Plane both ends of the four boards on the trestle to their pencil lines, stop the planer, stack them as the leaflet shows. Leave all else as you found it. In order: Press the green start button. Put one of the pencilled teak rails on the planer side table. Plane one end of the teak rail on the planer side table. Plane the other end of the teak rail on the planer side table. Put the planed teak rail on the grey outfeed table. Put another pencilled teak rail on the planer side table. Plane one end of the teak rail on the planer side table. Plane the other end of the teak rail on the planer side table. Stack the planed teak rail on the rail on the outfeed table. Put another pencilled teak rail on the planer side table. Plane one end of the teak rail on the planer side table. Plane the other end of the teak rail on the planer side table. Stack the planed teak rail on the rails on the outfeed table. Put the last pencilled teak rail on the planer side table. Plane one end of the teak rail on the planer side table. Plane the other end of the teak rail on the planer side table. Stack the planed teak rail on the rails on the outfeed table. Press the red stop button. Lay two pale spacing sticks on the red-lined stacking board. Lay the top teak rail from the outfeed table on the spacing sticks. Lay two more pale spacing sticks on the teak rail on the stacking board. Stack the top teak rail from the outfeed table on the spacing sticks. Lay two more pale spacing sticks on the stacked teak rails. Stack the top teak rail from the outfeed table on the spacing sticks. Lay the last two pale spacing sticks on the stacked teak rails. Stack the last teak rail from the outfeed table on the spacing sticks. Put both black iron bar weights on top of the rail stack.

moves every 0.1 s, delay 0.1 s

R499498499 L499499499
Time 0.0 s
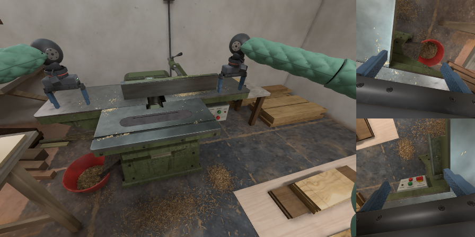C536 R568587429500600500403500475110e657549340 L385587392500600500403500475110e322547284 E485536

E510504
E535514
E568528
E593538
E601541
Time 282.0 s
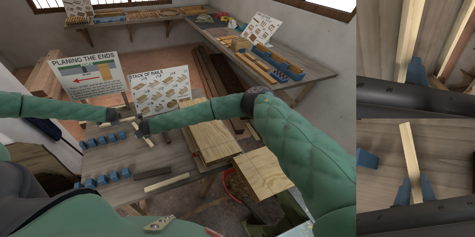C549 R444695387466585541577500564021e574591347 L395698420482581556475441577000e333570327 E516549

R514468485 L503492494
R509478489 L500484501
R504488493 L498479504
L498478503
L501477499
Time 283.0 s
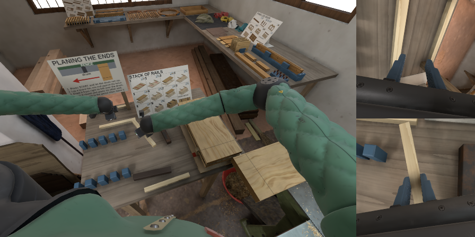C549 R449683382466585541577500564021e582583348 L398676412485587548473450582052e325562316 E516549

L514487465471500491500
L511489467472500491500
L508490474478500492500
L505493482485500494500
L503495490492500497500
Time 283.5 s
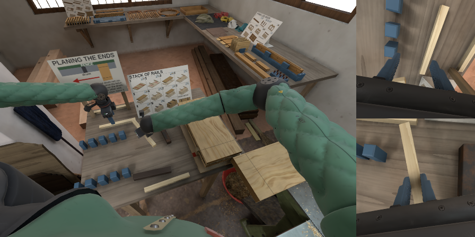C549 R449683382466585541577500564021e582583348 L403670396499600505470495595062e323559313 E516549

L502497496
hold
hold
R513493498499503499500 L500502500500500500480e505500510
R527486497498507498500 L500506501e506499512
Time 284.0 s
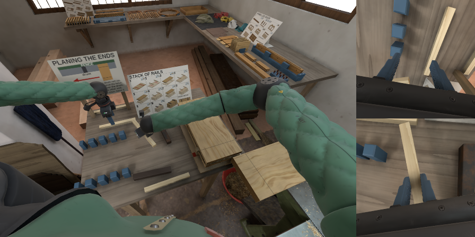C549 R449683382467585541577500564021e582583348 L404670395500600500470500595062e324559313 E516549

R545478496496512497500 L500507502
R558472494495516496500 L499507501
R564469494495518495500 L499510502
R563469493495518494500 L499513504
R563469494494519494500 L499517505
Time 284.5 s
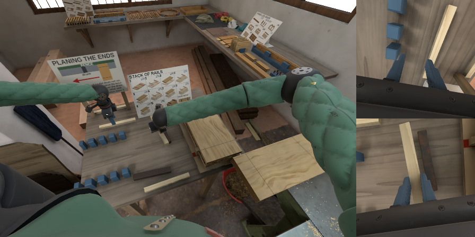C549 R476670380483590541591498541021e600573346 L403675397500600500470500595042e325559316 E516549

R564469494494519494500 L498519506
R564471492495520495500 L498519507
R566472491496523495500e535479485 L497518509
R565479490497527495500e532483485 L497515511
R565484489499532495500 L495513514
